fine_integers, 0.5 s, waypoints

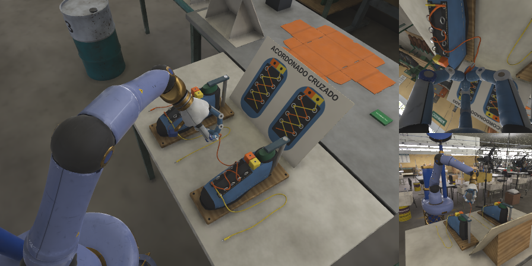R 584 133 189, 47 -44 -77, 52 84 -17, 0, tips 0 -11 133, 9 5 132, -3 2 133. Base. Camera 279 -277 856, 31 53 -79, 86 -50 0
58381,13340,18871,6196,24179,-4445,50,0,-1082,13278,863,508,13250,-328,213,13292,0,0,0

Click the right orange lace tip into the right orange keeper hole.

63082,5099,23321,6845,16868,-5394,42,0,-682,13077,473,308,13001,67,-74,12894,1,-4,-3
